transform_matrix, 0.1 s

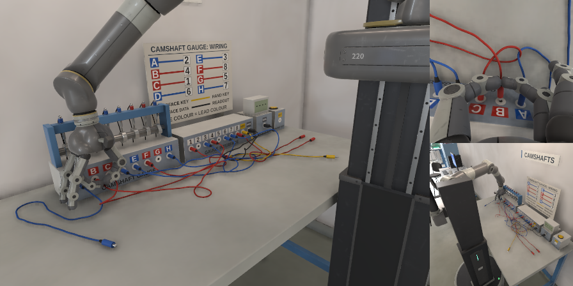R 376 -594 897, -3 8 -100, 100 -1 -4, 0, tips 0 -12 158, 30 96 175, 0 8 161, -30 96 175. Base. Camera 673 132 1255, -68 -66 -33, -69 73 -4
matrix: 0.009 0.999 -0.035 0.376 0.997 -0.006 0.075 -0.594 0.075 -0.035 -0.997 0.897; gripper: 0.000; thumb: 0.000 -0.012 0.158; index: 0.030 0.096 0.175; middle: 0.000 0.008 0.161; ring: -0.030 0.096 0.175
base: 0.000 0.000 0.000

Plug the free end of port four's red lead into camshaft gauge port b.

matrix: 0.009 0.999 -0.034 0.376 0.997 -0.007 0.071 -0.598 0.070 -0.034 -0.997 0.897; thumb: 0.000 -0.008 0.156; middle: 0.000 0.002 0.157; ring: -0.030 0.097 0.175
